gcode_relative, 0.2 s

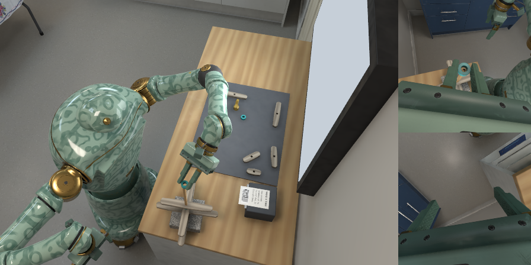R 338 -367 121, 0 0 -100, 9 100 0, 110. L 519 -65 313, -14 -75 -65, -98 18 0, 24. Base. Camera 770 -401 1239, -28 47 -84, 87 49 -1

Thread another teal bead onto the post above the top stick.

T2 G91 G1 X-1.0 Y-1.1 Z-1.7 A0.0 B0.0 C0.0 S0.0
